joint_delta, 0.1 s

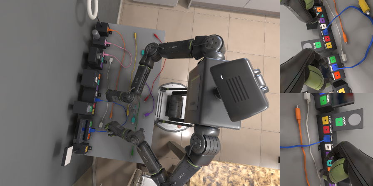R joints 57 5 -82 86 4 -88 35, 538 18 68, 33 -52 -79, 87 50 4, 13, tips 16 27 124, 15 66 125, 7 43 74, -10 40 66, -22 39 60. L joints 25 56 -46 121 6 -52 -7, 513 264 108, 65 47 -59, -58 82 2, 16, tips 15 -25 124, 15 -69 125, 6 -44 74, -10 -40 66, -21 -39 60. Torso joints 444. Base. Camera 340 145 1131, 2 -14 -99, -99 -15 1

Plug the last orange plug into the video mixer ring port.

R482481518472495457538499t500500500i501500500m500500500r500500500l500500500 L500500500500500500500499t501500500i500500500m500500500r500500499l500500500 B500500500
